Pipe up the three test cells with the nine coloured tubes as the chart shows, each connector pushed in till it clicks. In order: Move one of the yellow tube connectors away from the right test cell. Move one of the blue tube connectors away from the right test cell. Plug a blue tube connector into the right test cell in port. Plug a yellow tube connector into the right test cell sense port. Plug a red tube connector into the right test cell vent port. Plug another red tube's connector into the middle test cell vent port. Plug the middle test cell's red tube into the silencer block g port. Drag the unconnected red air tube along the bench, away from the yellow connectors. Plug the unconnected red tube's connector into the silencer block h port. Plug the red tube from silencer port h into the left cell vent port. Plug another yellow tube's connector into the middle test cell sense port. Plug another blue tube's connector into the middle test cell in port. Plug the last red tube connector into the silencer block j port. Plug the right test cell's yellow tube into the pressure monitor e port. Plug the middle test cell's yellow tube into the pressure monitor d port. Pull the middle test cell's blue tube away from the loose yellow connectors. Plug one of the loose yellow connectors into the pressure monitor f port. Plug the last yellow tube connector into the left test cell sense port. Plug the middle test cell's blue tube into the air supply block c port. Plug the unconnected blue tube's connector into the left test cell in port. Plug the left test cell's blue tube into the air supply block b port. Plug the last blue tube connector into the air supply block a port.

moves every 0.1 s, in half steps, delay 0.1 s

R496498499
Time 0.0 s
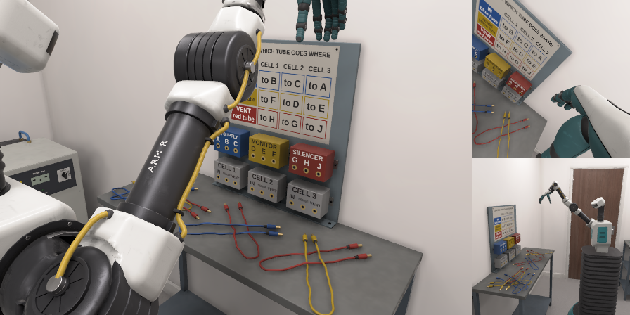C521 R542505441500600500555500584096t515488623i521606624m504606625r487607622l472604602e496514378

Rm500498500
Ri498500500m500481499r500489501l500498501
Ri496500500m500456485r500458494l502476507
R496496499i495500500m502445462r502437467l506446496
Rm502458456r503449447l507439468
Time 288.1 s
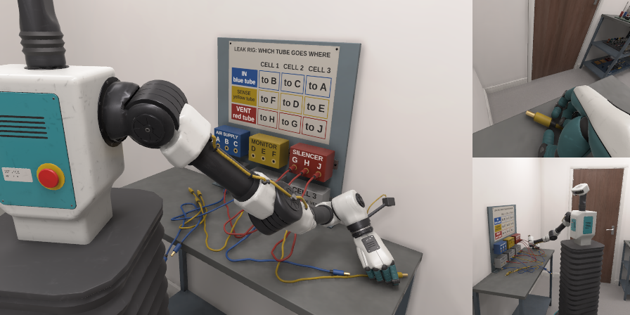C521 R610660444544590502504500400011t518529606i518565608m506544574r490540566l478539560e525595423

hold
Ri501495500
hold
Rt500502500i501495500
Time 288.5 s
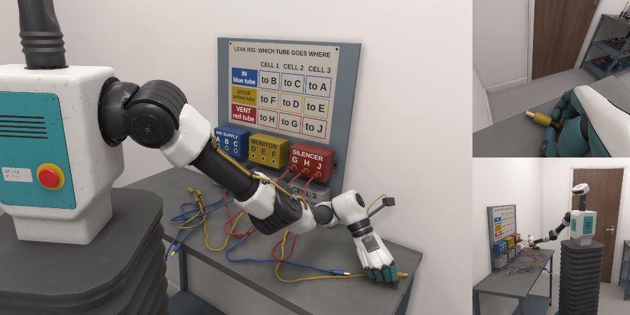C521 R610660444544590502504500400003t518533606i518560608m506544574r490540566l478539560e525595423

Ri499500500
Ri500497499r500500499
Rt501505498i501494497m500500497r500500497l501500498
Rt501508496i502491495
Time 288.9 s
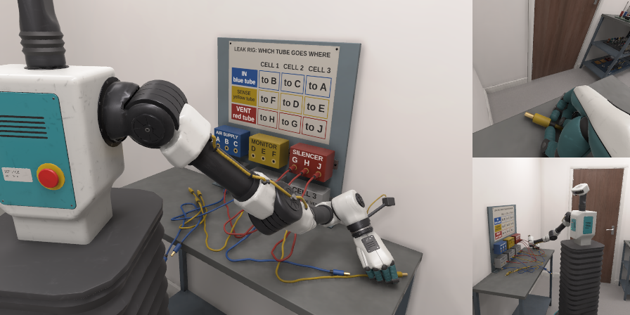C521 R610660444544590502504500400001t518534606i519557607m506544573r490540565l479539559e525595423

Rt501509496i502491496m500500497r500500497l501500497
Rm500500497r500500497
Rt500507497i501493497m500500497l501500498
Rt500508496i500492496m500500497r500500497l500500498
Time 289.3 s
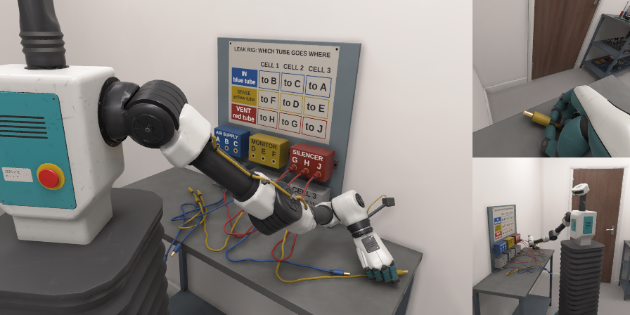C521 R609661444544590502504500400000t518536605i520555607m506544570r491540562l479539556e525595423

R498498498m500500497r500500497l500500498
Ri501492496m500500497l500500498
Rt501509496m500500497r500501497l500501498
hold
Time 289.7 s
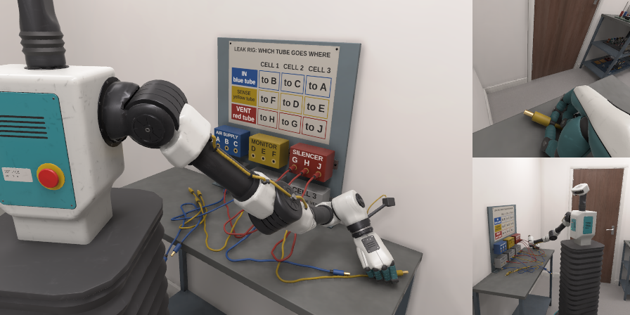C521 R610661444544590502504500400000t518536605i519555607m506544566r491540559l479539554e525595423

R496480499m500501498l500501498
R496458499500496500500r499501499
R492446497500490502500t500508497i501492497m500501498l500501499
R486452498501482504500t501509496i502492496r499501499l500501499
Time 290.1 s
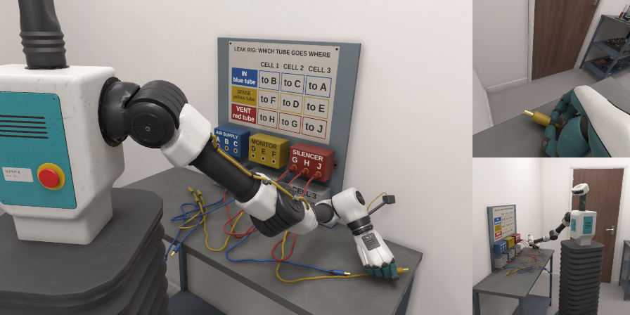C521 R609656444544590503506500400000t518536606i519555607m506545563r490541557l479541552e527594416

R480458499499476506500i502491496r500502499
R476460501499472508500i502491495
R472460504499468510500
R470458504499466510500
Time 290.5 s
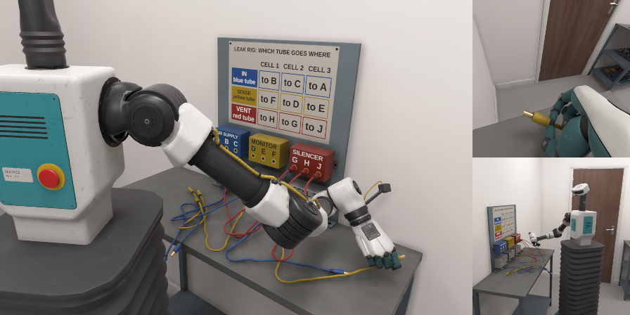C521 R605648445539592509523500403000t518536606i520555608m506545562r490543556l478542551e534587400

R471460506497468508500
R471462508497470508500
R477466509497474508500
R479472511495478507500
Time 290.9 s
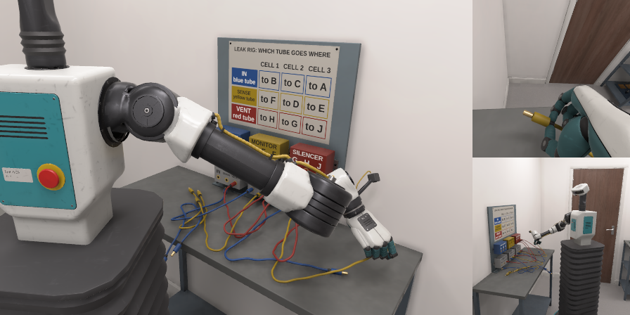C521 R600641446531594516544501410000t518536606i520555608m506545562r490543556l478542551e544565392

R483484510
R491492505498496502500
Rt500506497i500494497
R498494498500498502500t500504498i500496498
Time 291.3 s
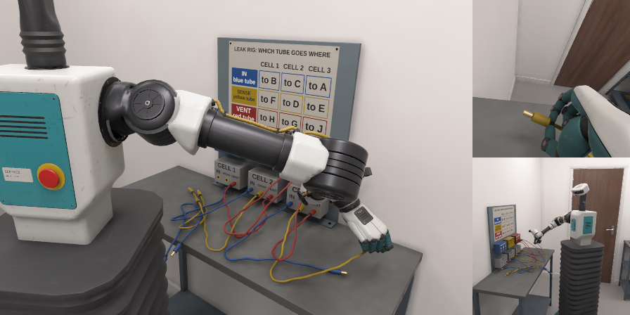C521 R597639448527595516551500414000t518536606i520555608m506545562r490543556l478542551e546558394

Rm500500501
hold
hold
hold
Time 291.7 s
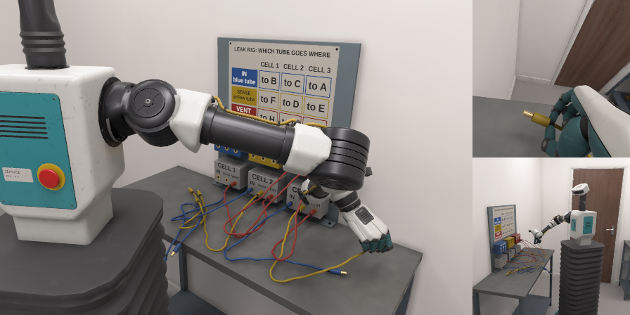C521 R597639448527595516551500414000t518535606i520555608m506545563r490543556l478542551e547555395

hold
B501503499
B504509496
B508517493
B512525489
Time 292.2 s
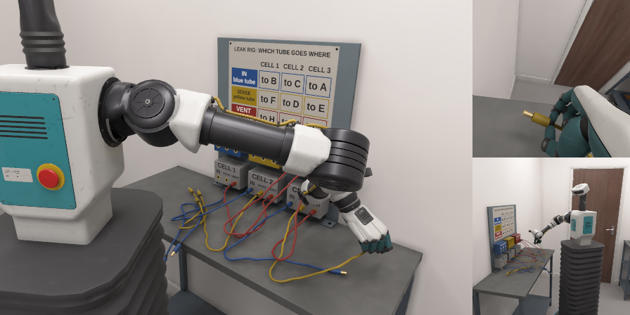C521 R596640447526595516550501414000t518535606i520555608m506545563r490543556l478542551e544554396

B515533486
B518540483
B521547480
B524551477
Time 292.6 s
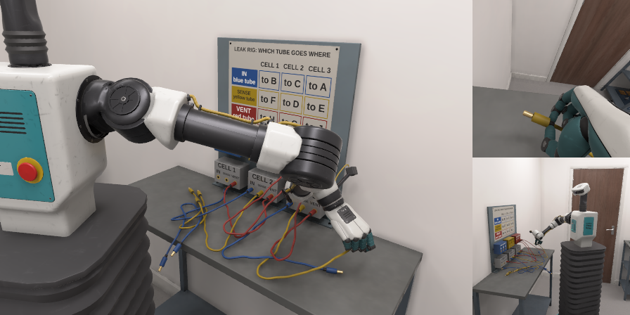C521 R582639448527595515546500411000t518535606i520555608m506545563r490543556l478542551e527554399

B526555476
B528560474
B529561473
B530563473
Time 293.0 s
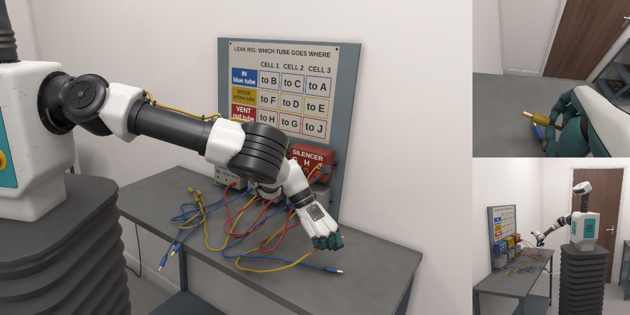C521 R562639450528595513540500408000t518535606i520555608m506545563r490543556l478542551e502555405

B530564473
B529561473
R500496498 B528560473
Re493518495 B527557475
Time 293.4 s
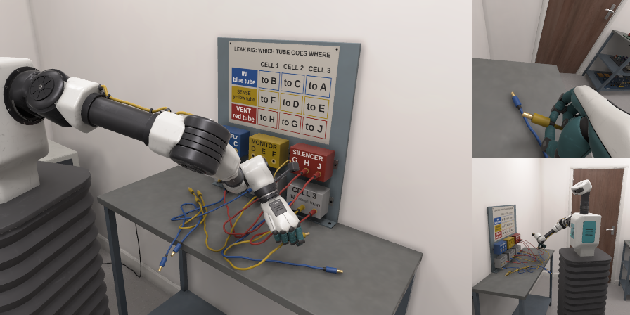C521 R536639455530595510531500405000t518535606i520555608m506545563r490543556l478542551e476554414

Re493520495 B525553477
Re496512499 B522547479
Re500504500 B519542482
Re500502502 B516536485
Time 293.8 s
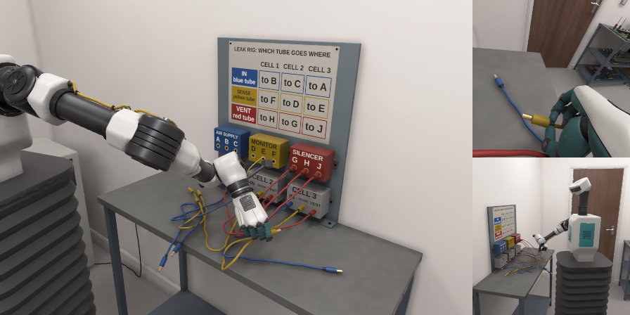C521 R521639459530595508525500403000t517535606i520555608m506545563r490543556l478542551e456557422

Re500502502 B513529488
Re500502502 B510520491
Re500502502 B506512494
Re500502502
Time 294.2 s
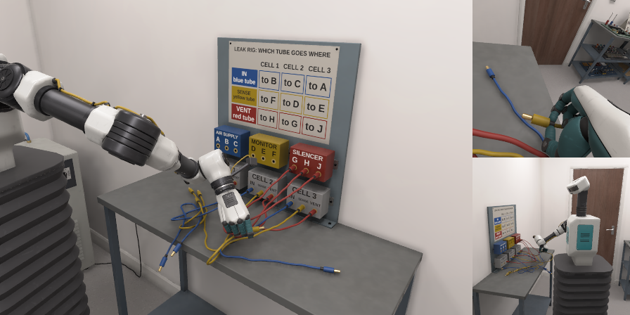C521 R512639462530595507522500402000t517535606i520555608m506545563r490543556l478542551e447557427

Re500502502
Re500502502
Re500502502
Re500502502
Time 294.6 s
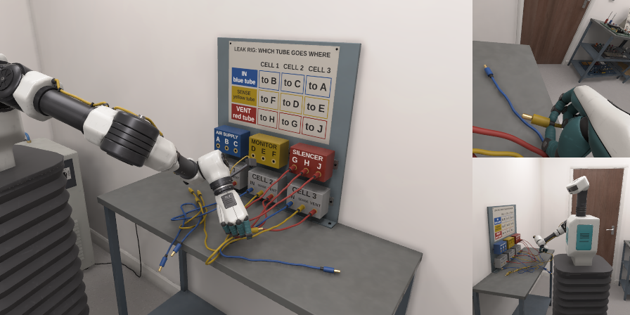C521 R512640461530595507522501402000t517535606i520555608m506545563r490543556l478542551e447556427

Re500504500
Re500506500
Re500506500
Re498504502
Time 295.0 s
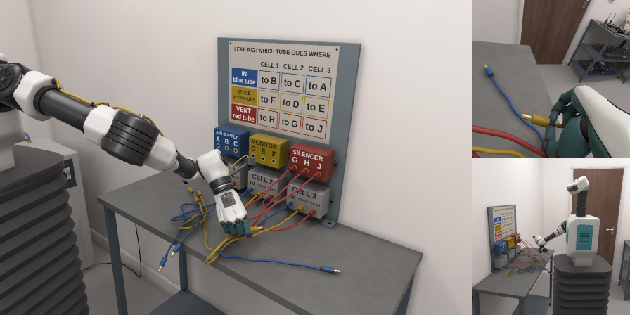C521 R512639462530595507522500402000t517535606i520555608m506545563r490543556l478542551e447556427

Re500504500
Re500504500
hold
hold
R496484531503490495500
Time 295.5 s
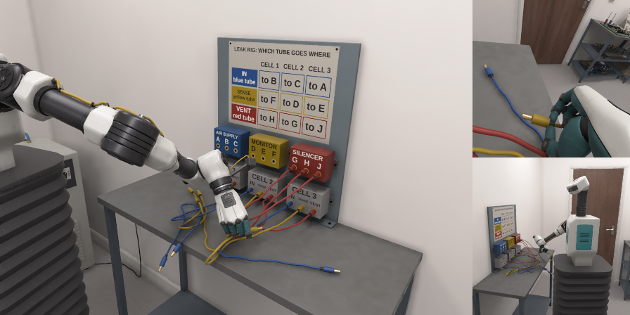C521 R512639462530595507522500402000t517535606i520555608m506545563r490543556l478542551e447556427

R497472563505480491500
R498460587506474487500
R497458595508472485500t501505498i500495498r500500501
R496456604510468484500t501506497i500494497
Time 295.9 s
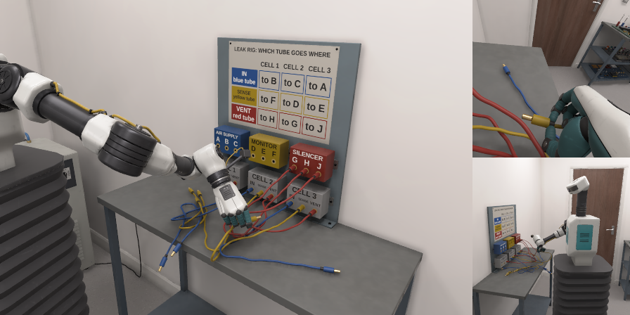C521 R512634475534593515535502406000t517535606i520555608m506545563r490543556l478542551e443568427

R496458604510468484500t501507497
R498460603512468484500t501508496i501492496r499500499
R500460603512468482500t502509495i502492495
R500460603510468483500t502510495i502491495
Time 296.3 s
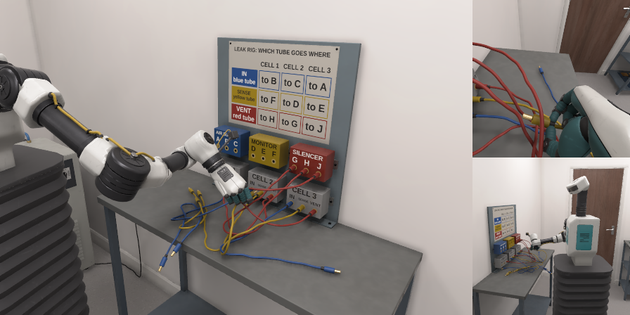C521 R512626496539587530555504417000t517536606i519555608m506545563r490543556l478542551e438584435

R500462605510468484500
R502464601510470484500
R505470592508472485500m500500499
R511488577506478487500
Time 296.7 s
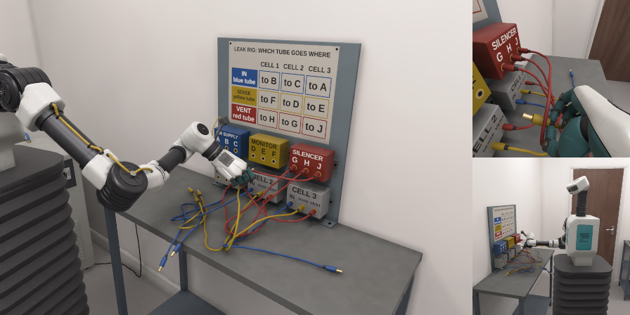C521 R513618517540581544572502431000t517536606i520555608m506545563r489543556l478542551e433596448

R514502559505486491500
R510506531
R502500512
hold
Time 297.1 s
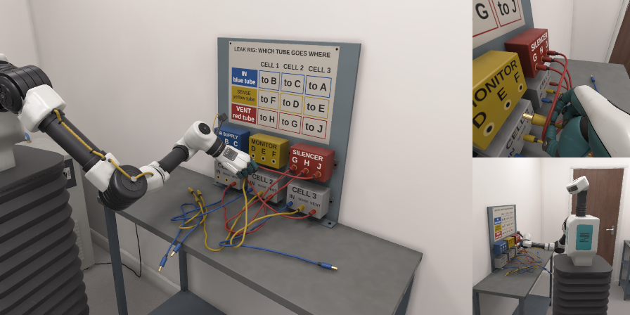C521 R516619527539578549578500438000t517536606i520555608m506545562r489543556l478542551e430599456

hold
hold
R507500507503508504500
R516504516503516510500
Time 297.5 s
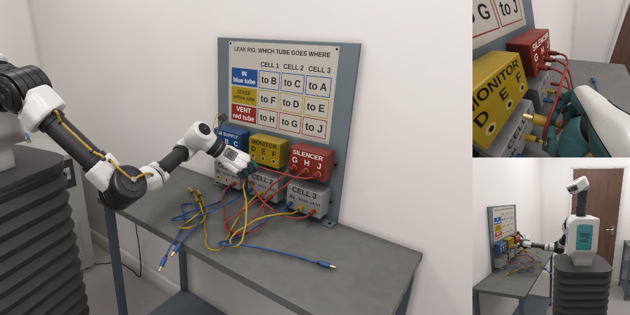C521 R516619528540578549578500437000t517536606i520555608m506545562r489543556l478542551e430600458

R519504522502520512500
R517502520501520510500
R512502514501516508500
R510502511501512508500
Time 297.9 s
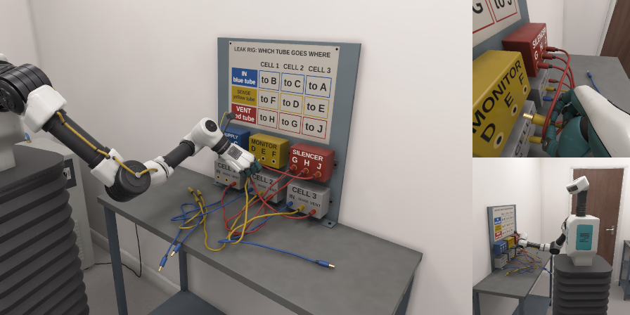C521 R520620531540580545569506428000t517536606i520555608m506545562r489543556l478542551e430599471

R507498507501508504500
R505496505
R503498506
R503496506
